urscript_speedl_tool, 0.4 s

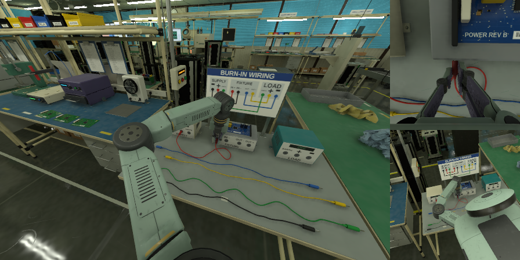R 120 460 546, 2 98 18, 95 4 -31, 12. Base. Camera 518, 0 58 81, 100 0 0

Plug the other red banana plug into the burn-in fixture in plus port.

speedl(in_tool([0.013, 0.002, 0.004, 0.00, 0.00, 0.00]), a=5)
rq_move(255)
set_base([0.000, 0.000, 0.000])
